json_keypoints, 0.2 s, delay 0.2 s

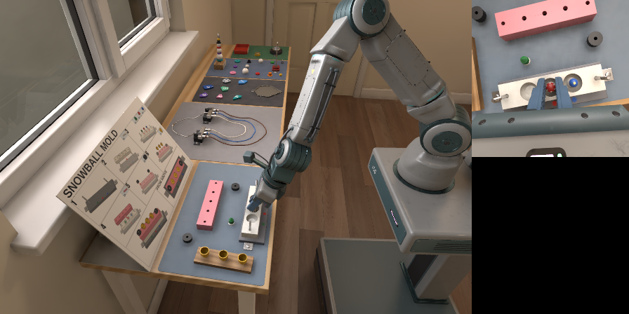R 561 104 50, 43 -10 -90, -23 -97 -1, 15. Base. Camera 557 713 740, 6 -76 -64, -100 -6 -3
{"arm": {"points": [509.5, 115.9, 157.8, 565.1, 121.7, 50.1, 557.0, 87.2, 49.9]}, "base": [0.0, 0.0, 0.000]}

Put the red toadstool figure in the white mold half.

{"arm": {"points": [508.8, 116.3, 156.0, 566.1, 129.4, 48.3, 554.6, 80.3, 48.0]}}
